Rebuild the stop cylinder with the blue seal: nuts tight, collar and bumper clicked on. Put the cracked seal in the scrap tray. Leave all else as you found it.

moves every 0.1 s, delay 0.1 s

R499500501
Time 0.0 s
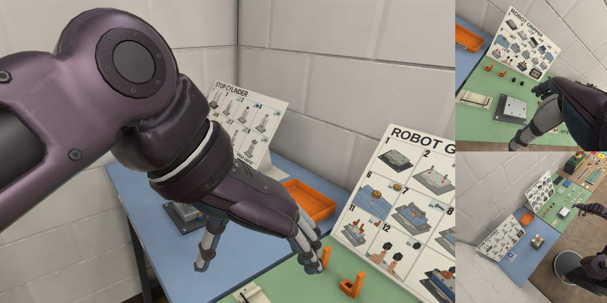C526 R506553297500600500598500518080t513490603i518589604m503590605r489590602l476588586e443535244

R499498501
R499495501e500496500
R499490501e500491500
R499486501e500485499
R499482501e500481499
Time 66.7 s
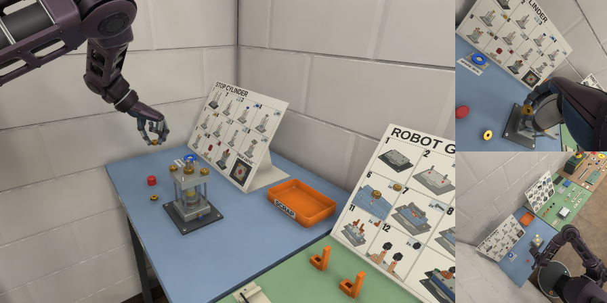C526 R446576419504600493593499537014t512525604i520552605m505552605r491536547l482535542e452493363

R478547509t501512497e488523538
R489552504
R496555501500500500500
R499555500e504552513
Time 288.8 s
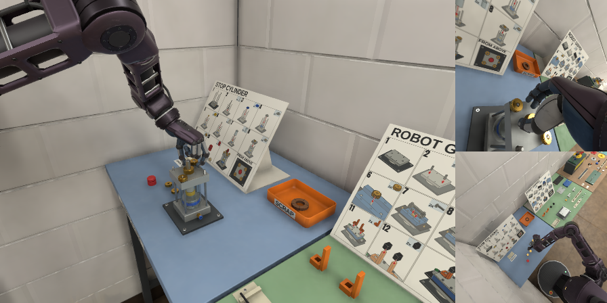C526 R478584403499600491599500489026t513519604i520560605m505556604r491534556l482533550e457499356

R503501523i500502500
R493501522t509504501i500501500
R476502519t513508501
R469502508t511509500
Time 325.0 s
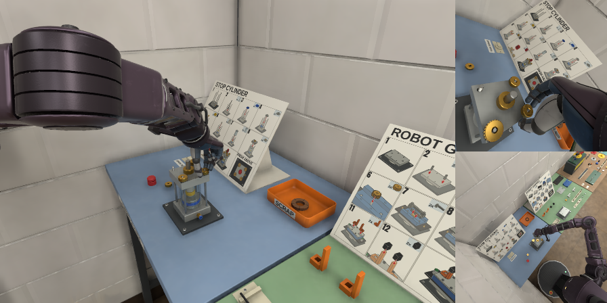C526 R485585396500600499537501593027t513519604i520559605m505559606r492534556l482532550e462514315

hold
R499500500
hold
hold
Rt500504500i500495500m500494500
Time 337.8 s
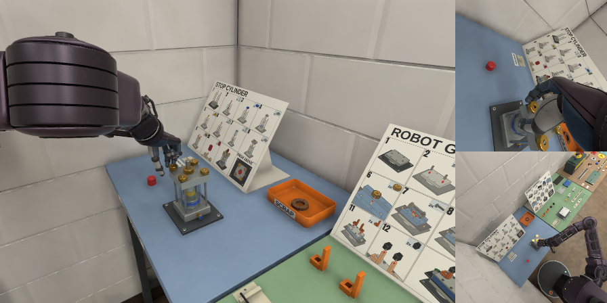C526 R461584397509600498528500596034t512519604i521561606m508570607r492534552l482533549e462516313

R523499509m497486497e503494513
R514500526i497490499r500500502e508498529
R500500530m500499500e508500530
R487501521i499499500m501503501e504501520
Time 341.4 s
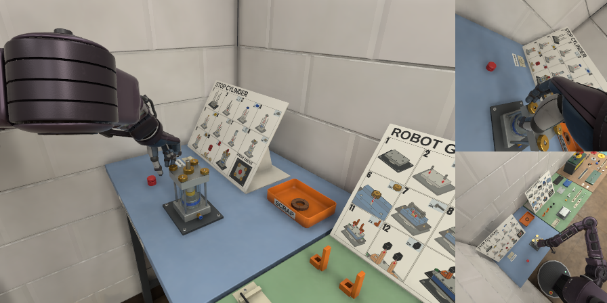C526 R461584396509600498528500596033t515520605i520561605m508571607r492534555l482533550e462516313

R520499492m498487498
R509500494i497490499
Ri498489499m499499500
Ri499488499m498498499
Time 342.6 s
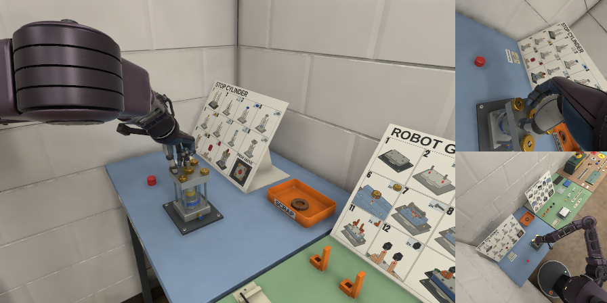C526 R469584400508600497529500596024t513519605i519552604m505558604r492534555l482533550e462513316

R481501512i500507502m501502501
R477501506i500508502
R475500493t510504500i500506501
R475500478t514508500
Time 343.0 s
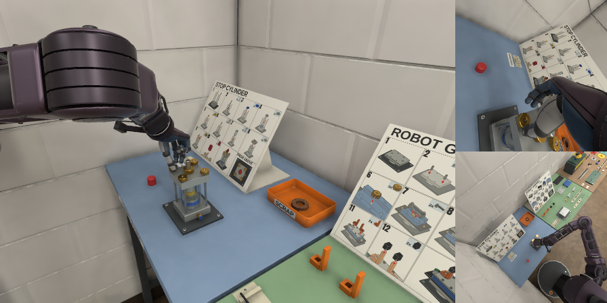C526 R463585404509600497529500596035t503511604i520558605m505560605r492534555l482533550e463514322

R490499472t510508499
R508499478t501502500
R521498487t498499500e495493486
R527498491m498492498
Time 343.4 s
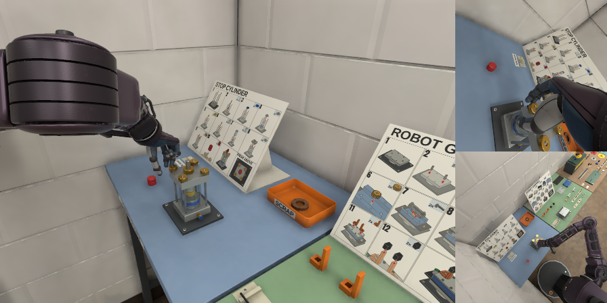C526 R460584396509600498528500596033t515520604i520560605m508570607r492534555l482533550e462516314

R525499505t498499500m497486497
R519500523i497491499m499489497
R504500530i498491499m500498500
R490501524i499498500m500502501
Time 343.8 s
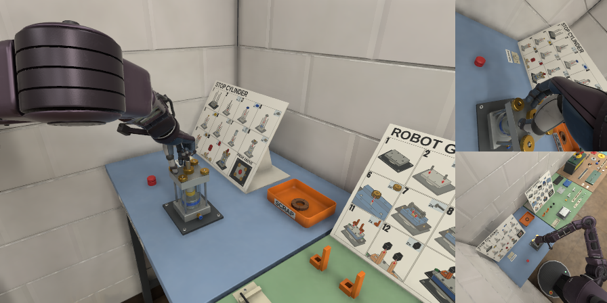C526 R469584400508600497528500596027t513518604i520560605m505557604r492534555l482533550e462513316

R481501513
R477501506i500502500
R475501493t511505501m500501500
R475501477t515508501e495503476
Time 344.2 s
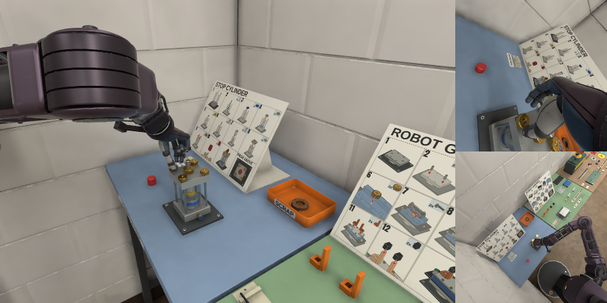C526 R463584404509600497529500596036t502511604i519560605m505560605r492534555l482533550e464514322

R490499472t510508500
R508498478t501502500
R521498487t498499500
R527499491t497499500m498492498
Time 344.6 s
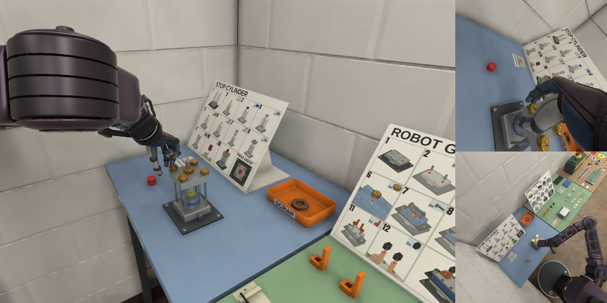C526 R460584397509600498528500596033t515520605i520560605m508570607r492534555l482533550e462515314

R525499504t498499500m498487498
R518500522i497491500m499489498
R504500530i498492500m500498500
R490501524i500498500m500501500
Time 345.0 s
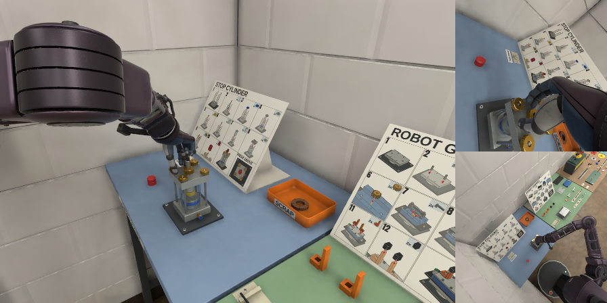C526 R469584400508600498528500596027t513519605i520561606m505557605r492534555l482533550e462513316

R481501513m500503501e503502511
R477501506i501501500e502502506
R475501493t509505500e499503494
R475501477t515507501e495505475
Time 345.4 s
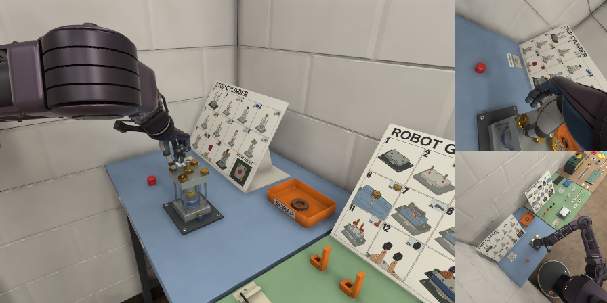C526 R464584404509600497529500596034t500513603i520559605m505560606r492534555l482533550e464514322

R489500472t514508500e493503467
R508498478t503502500
R521499487t498499500
R527499491m498491498
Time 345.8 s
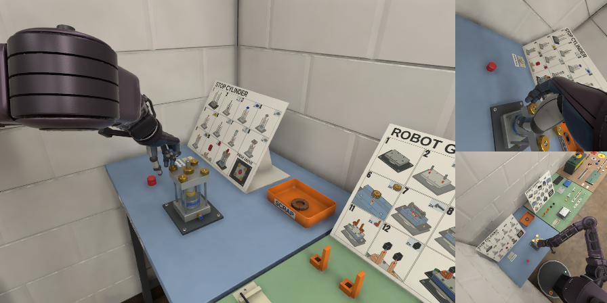C526 R460584397509600498527500596032t515520604i520560606m508570607r492534555l482533550e462515314

R525499504m497486497
R522500522m499488496
R507501529500501500500i496491499m500497499
R490501524i499498499m500502501
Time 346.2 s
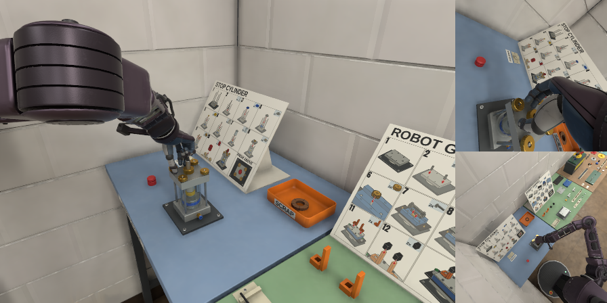C526 R469584400508600498528500596027t513519604i521561606m505557604r492534555l482533550e462513316

R480500513
R476501507e501501509
R479501499t511503501e500501499
R484501490t516506501
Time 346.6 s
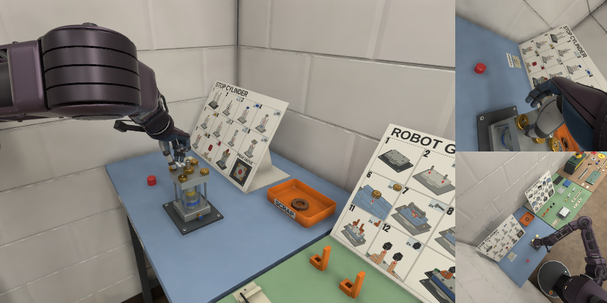C526 R463584405509600498529500596033t500514603i520559605m505560605r492534555l482533550e464514322

R498503486t517505501
R509502488t508502500
R511499494t499500500
Rt496499500
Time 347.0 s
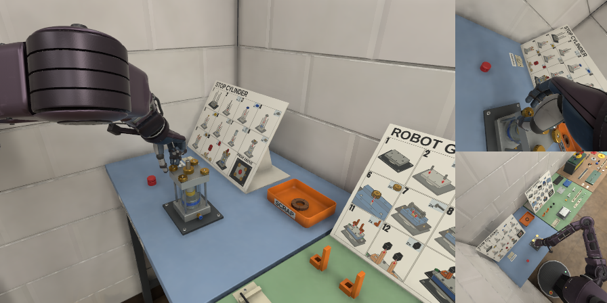C526 R463584400509600498529500596027t517520604i520560605m505560605r492534555l482533550e463514318

R500499501t496499500
hold
hold
R499501500
R499502500
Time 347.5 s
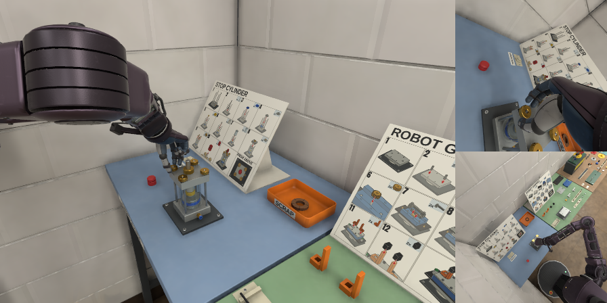C526 R464584400509600498529500596028t513519604i520560605m505560605r492534555l482533550e463514318

R499502500
hold
hold
hold
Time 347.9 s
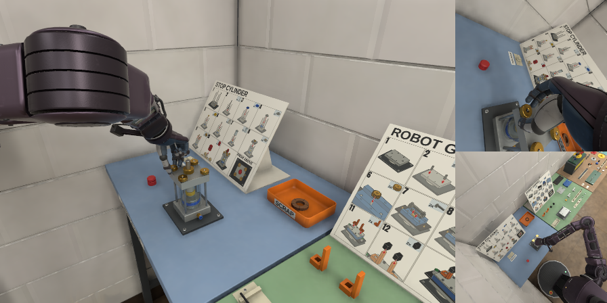C526 R464585400509600498529500596028t513519604i520560605m505560605r492534555l482533550e463514318

Rt500504500i500497500m500495500
hold
Rt500504500i500497500m500495500
Rt499504500i500497500m500495500
Ri500497500m500495500
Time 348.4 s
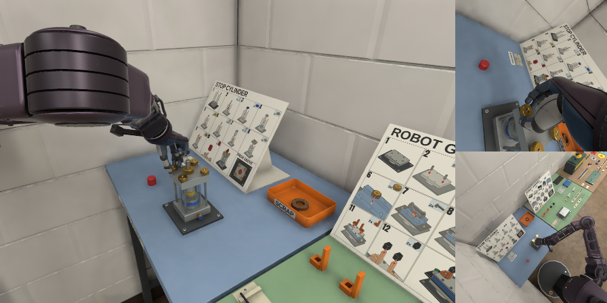C526 R464585400509600498529500596020t513523604i520556605m505554605r492534555l482533550e463514318

Rt500504500i500497501m500495500
Rt500499500i500496501m500499500
Ri500498500
Rt501514496i499495498m500493497r500500499
Rt503526490i498489495m500487493r500500497l501500498
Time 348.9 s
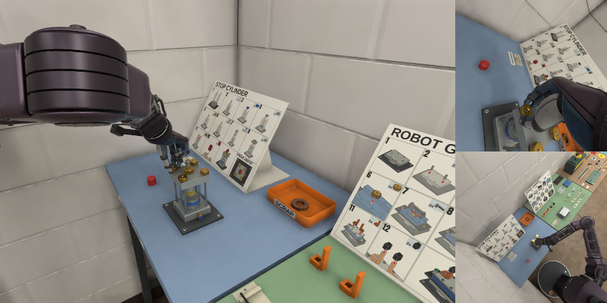C526 R464585400509600498529500596017t513523605i520554606m505552606r492534555l482533550e463514318

Rt503526490
Ri498488496m499488494
R498499501500507500500t502524491r500500498l501500498
R498499501500520500500r500500498
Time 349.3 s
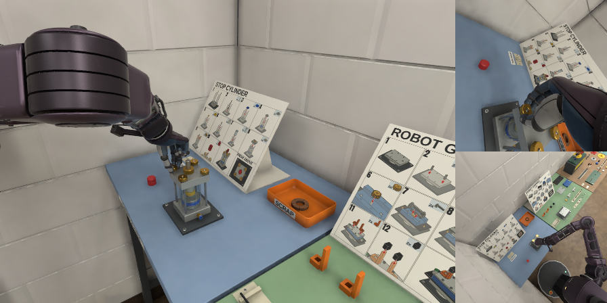C526 R464585400509600497529500596013t513526604i520553605m505550605r492534552l483533548e463515318

R499499501500531500500r500500498l500500498e504507512
R499499501500535500500t504525490m500487494r500500498l500500498
R499499501500536500500t506527488i498487495m500486493r499500498
R499499501500536500500t508529487i498487495m499485492r499500498l500501498e503498531
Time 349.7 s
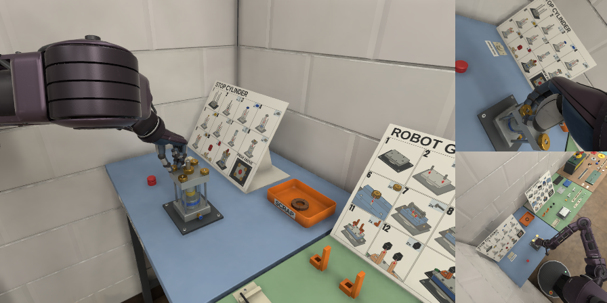C526 R464585400506600494565500576012t508527604i519552605m506551605r492534550l483533545e464517322

R499499501500528499500t510531485i498486495m498482491r500501498e502490528
R499499501499516499500t512532483i498486494m498482490
Rm501485492r500501499l500501499
Ri497485493m501488493r499501499
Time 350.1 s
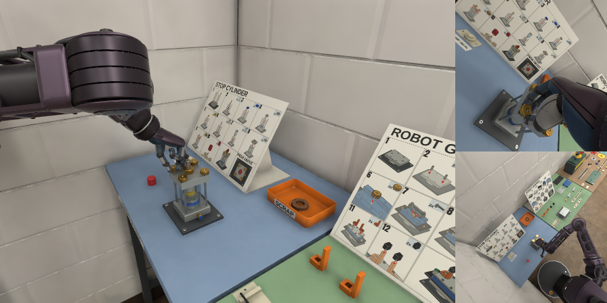C526 R464585400505600492586500552008t507528603i520551605m503547604r492535548l482534544e465516332

hold
Rt510524490i497487495m503493496r500501500
Rt504508498i499495499m501498499r501500500
Rt500499500i500501500m500501500
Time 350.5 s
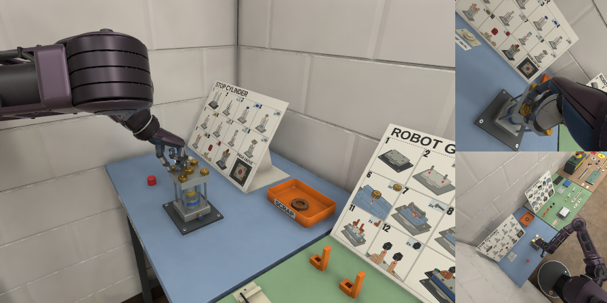C526 R464585400505600492586500552007t507529603i521552605m502545603r491535547l482535543e465516332

Rt500497500i500503500m499503500
Rt500496500i500505500m498504500
Rt504493500i500509500m500511501r500499504l500499503
Rt506493500i499504500m502511501r499499503
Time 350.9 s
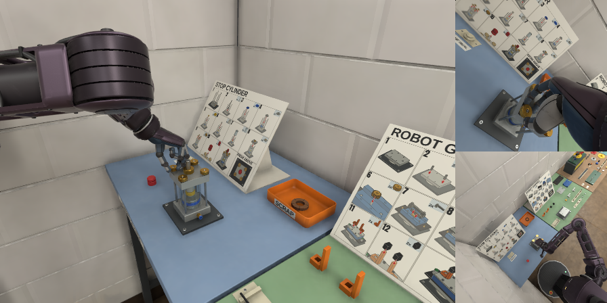C526 R464585400505600492586500552016t506524603i521556605m500549604r492535547l482534543e465516332

Rt506495501m504508501r499499506l500499505
R499500500500499500500t503499501
R499500500500494500500m502501501r500500504l500499503
R499499500500486500500l500500501
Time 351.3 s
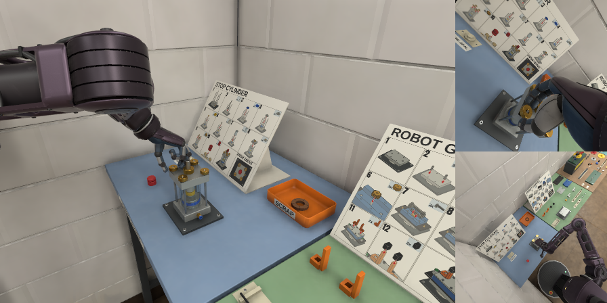C526 R464585400505600492585500553028t512518604i520559605m504559605r491534553l482533548e465515332

R498499500500473500500m501500500l501500501e497496478
R498499499500462500500r500500501l501500501
R498500499500456500500
R499499499501458500500
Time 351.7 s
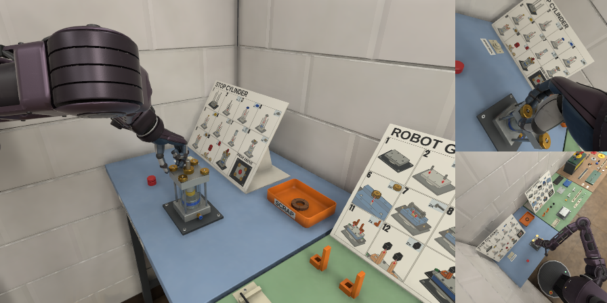C526 R464585400507600494558500581027t512519605i520559605m505559605r492534555l482533550e464514325

R500499501501472500500
hold
hold
R498500500500500500500
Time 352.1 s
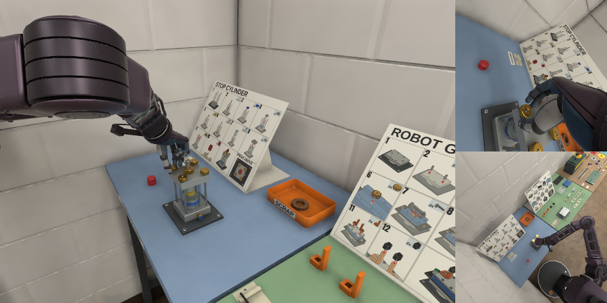C526 R464585400509600498529500596027t512519605i520559605m505559605r492534555l482533550e462512319

hold
hold
Rt500505500i500497500m500495500
hold
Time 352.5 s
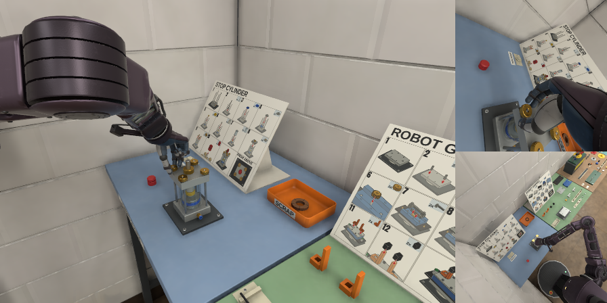C526 R464585400509600498529500596027t512519605i520559605m505559605r492534555l482533550e462512318

Rt500505500i500497501
Rt500504500i500497501m500495500
Rt500499500i500496500m500495500
Rt500499500i500494500m500498500
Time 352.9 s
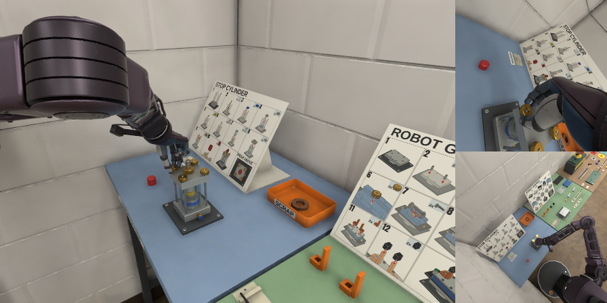C526 R464585400509600498529500596017t513524605i520555606m505553605r492534555l482533550e462512318

Rt500501500i500497500
Rt502519494i499491497m500492496r500500499l500500499
Rt504532487i497486494m499486493r500500497l500500498
Rt504533485i497484493m499485492
R499499501500507500500i497483493m499485492l501500498
R499499501499520501500r500500498l501501498
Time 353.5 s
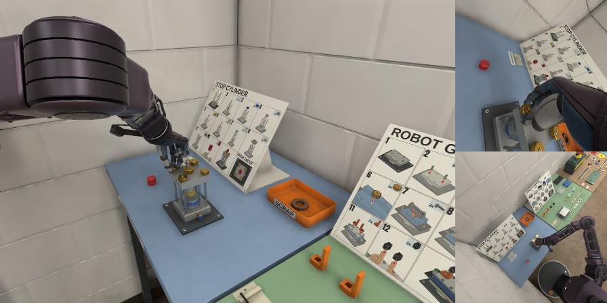C526 R464585400509600498529500596012t513526604i520552605m504550605r492534553l482533548e462512318

R499499502499530501500m501487494r500500498
R499499502500535500500r500500498l500500498
R500499501500536499500r500500498l500500498e504505525
R500500501500536499500t509534482i496482492m502484492r500500498
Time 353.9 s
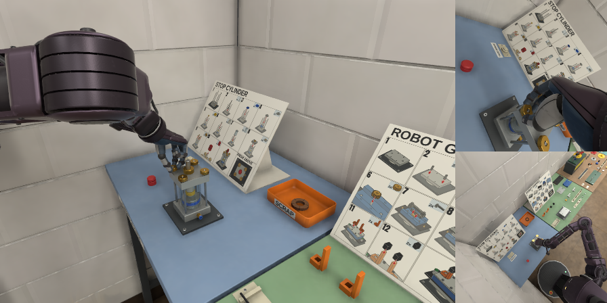C526 R464585400506600494560501580011t509527604i521551605m502550605r492534551l483533546e464516323

R499499501500528499500t511537479i496480491m501482490r500500498l500500498e502496527
R498499501500515500500t511533482i496481492m502487493r500501498l500501498
Rt513536479i497478489m503489493
Rt513538476i501476488m500487492
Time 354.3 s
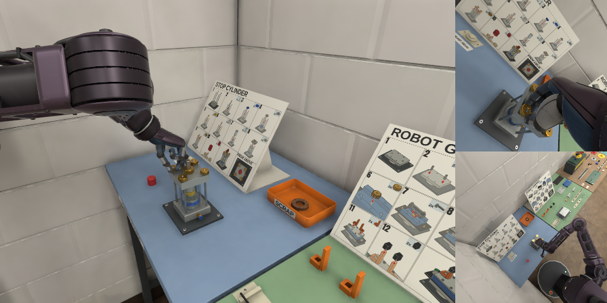C526 R465585399505600493585500552007t507529603i515552605m504545603r492534549l482534544e465515331

Rr500501499l500501500
R496499506500499500500t508531484i497478491m500496499
Rt502511497i498492498m500500501
Rt500498500i499501500m500504501r500499501l500499500
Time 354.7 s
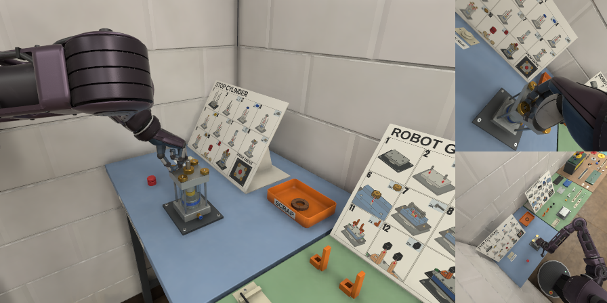C526 R465585399504600492586500551002t509531603i520553605m504538600r492535547l482535543e465515332

R496499506t500496500i501503500m500506501
Rt500495500i499504500m500509502
Rt502491500i500508499m500519505r500499502l501499502
Rt503492501m501524507r500499505l501499505
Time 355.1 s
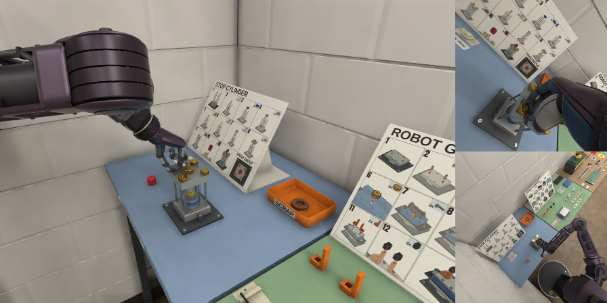C526 R464585399505600492586500551008t509527603i518556606m504539598r492534548l482534543e465515332

Rt503495501i502502500m501528507
Ri501498500m502528507l500500502
Ri501497500m502525505r500500502l500500501
R500501501500498500500m501499501l500500501
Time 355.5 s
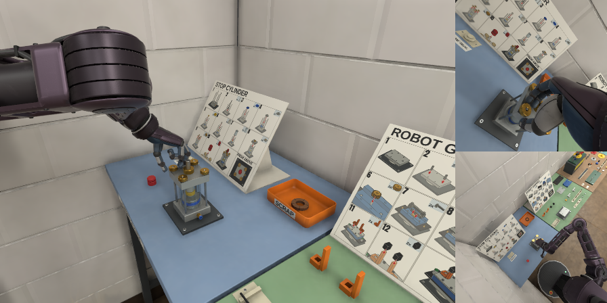C526 R464584400505600493586500552030t512519604i519561605m505564605r492533553l482533548e465515332

R499500498500494500500m500490499r500500502
R498499499500486500500m499488499l500500502
R498499500500473500500
R499500500500462500500m500497500e495494472
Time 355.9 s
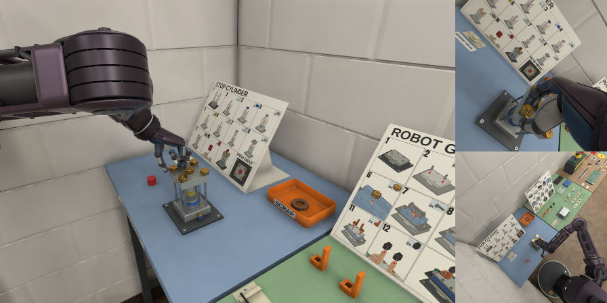C526 R464585400505600493581500559028t512519604i520559605m506562605r492533555l482533549e464515330

R499500499500456501500
R499499500500457500500e495496474
R499498501501471500500
hold
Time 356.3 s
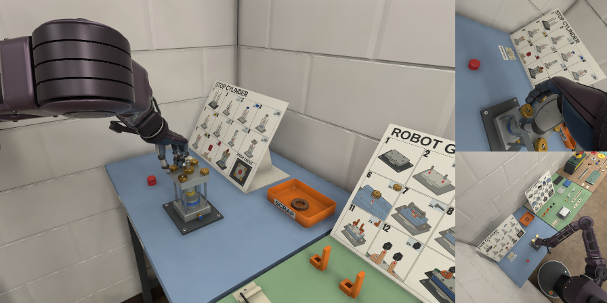C526 R464585400508600496538501592027t512520604i520559605m506559605r492533555l482533550e463513320

hold
hold
hold
hold
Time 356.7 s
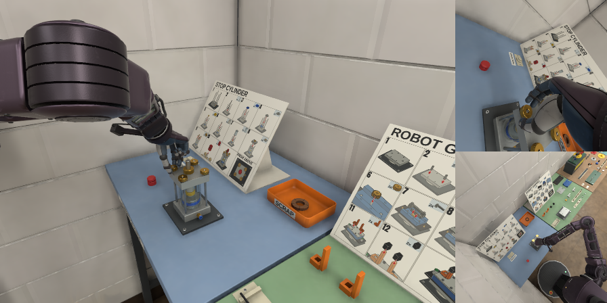C526 R464585400508600497528500596027t512520604i520559605m506559605r492533555l482533550e463513318

R499500500
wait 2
R499500500t501504500i500496500m500495500
hold
Rt500504500i500496500m500495500
R498500500t500504500i500496500m500495500
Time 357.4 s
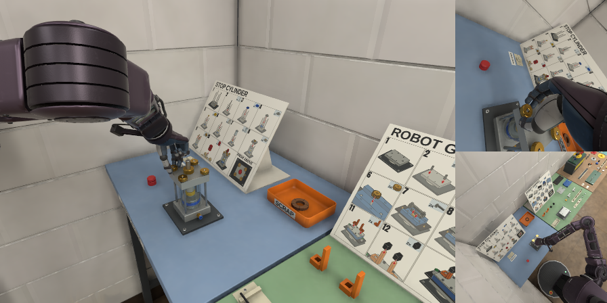C526 R464585400508600498529500596021t513522604i520556605m506556605r492533555l482533550e463513318

Ri500496500m500495500
Rt500504500i500499500m500499500
Rt501508498i499496499m499495498
Rt503525490i498488496m499488494r500501498l500500498
Rt505537479i497480491m499480489r500500497
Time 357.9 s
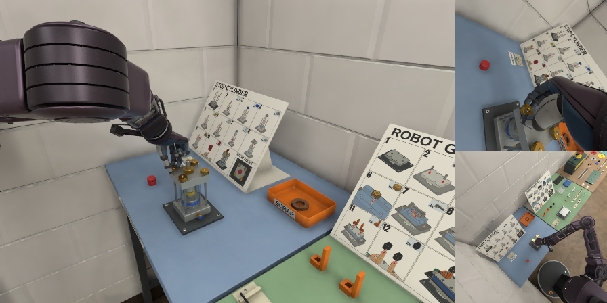C526 R464585400508600497529500596015t512526604i520554605m505553606r492533555l482533550e463513318

Rt506539475i497477489m499479487l501500498
R499499501499507500500t506537478i497478490m500480489r500500498l501500498
R500499502499520499500t505530485i498482493m501484492r500500498
R499499502500531499500t505528486m500485493r500500498l500500498
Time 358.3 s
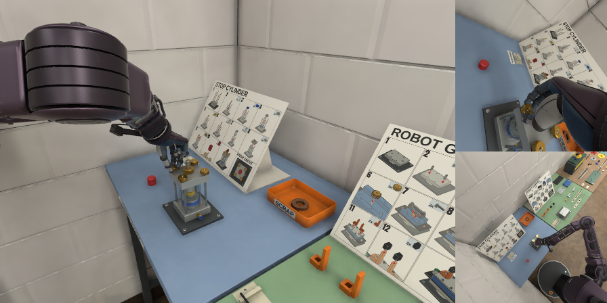C526 R464585400507600496534501594011t512528604i521553605m504551605r492534552l483533547e463514318

R499499502500535499500t505529486i496485494r500500498l500500498
R499499501500536500500t507533482i496483493m498482491r499500498
R499499501500536500500t510534482i497482493r499500498l500500498e503497531
R499499502500528499500t512536478i496479490l500501498e502489528
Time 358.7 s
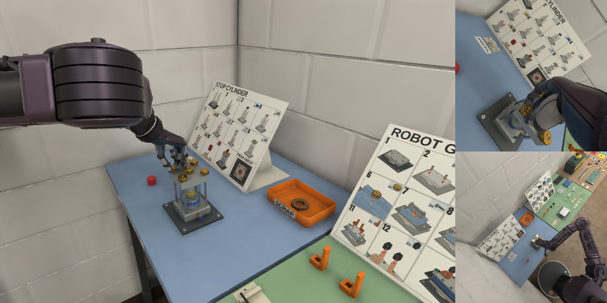C526 R464585400505600493574501568008t507529603i520552605m502547604r492533550l482533545e464518325

R499499502500515499500t513538475i496478489m502485490r500501498
Rt514540474i493477489m501482490
R498498502t515539475i492477489l500501499
Ri493476488r500501499
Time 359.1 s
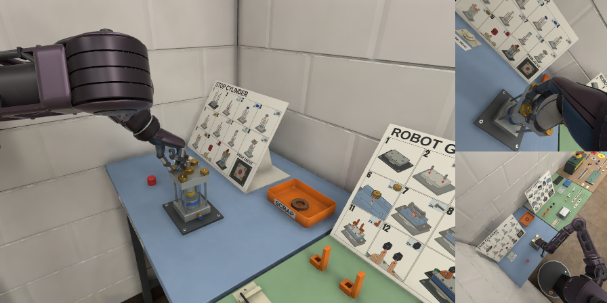C526 R464585400505600493586500552005t505530602i522551605m504547604r492534548l482534543e465516332

Rt513531484i494481492m499486492
Rt505511496i498493497m500495497
Rt500499500i503500500m499501500r500499501l500499501
Rt500496500i507503500m498504500
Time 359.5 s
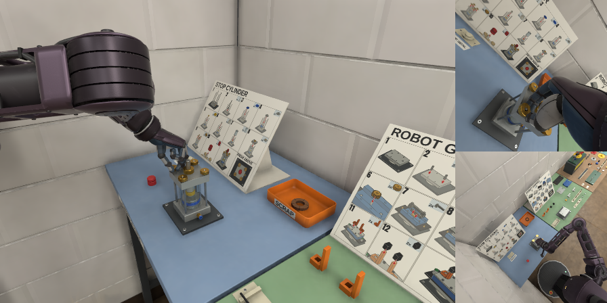C526 R465585399505600493586500552006t506530602i518552605m506546604r492535547l482535543e465515332

Rt500495500i502504500m499506500
Rt505489501i500509499m499512500r500500503l501499502
Rt508489501i499507500m500513500r500499503l501499504
Rt508491501i498503500m500511500r500501504
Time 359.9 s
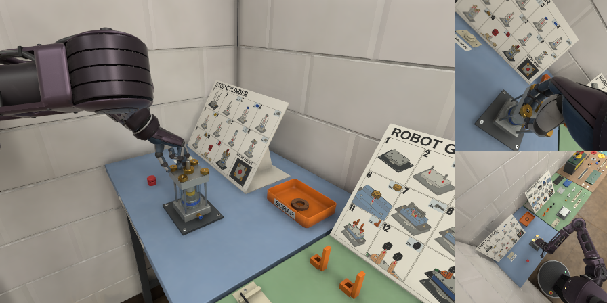C526 R464585400505600493585500552023t507522603i522559605m504556605r492534549l482533545e465515332

Rt504498501m501503500r500500504
Rm501498501l500500501
Rl500500501
Rr500500502l500500501
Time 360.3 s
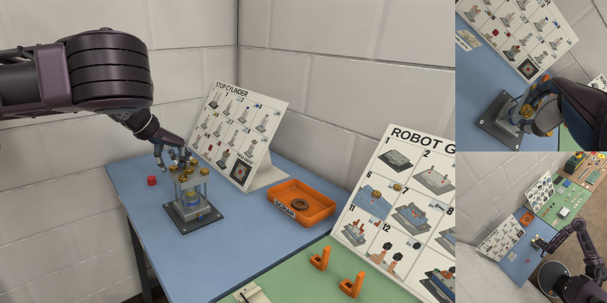C526 R464585400505600493585500552030t513517604i520560605m505561605r492533554l482533548e465515332

R499498500t500501500l500500501
R499491498l500500502e498487498
R498484493500501500500e496478495
R498486482500505500500e496482485
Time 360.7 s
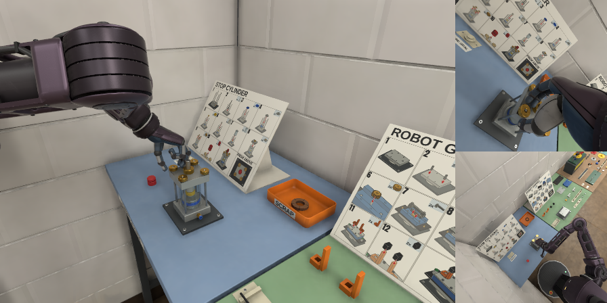C526 R464583399505600493585500552029t513518604i520560605m505560606r492534555l482533549e464514332

R500493474500509500500e497493478
R503498476501514500500e497494487
R506500485502517501500e497491500
R506500494502519500500e499487508
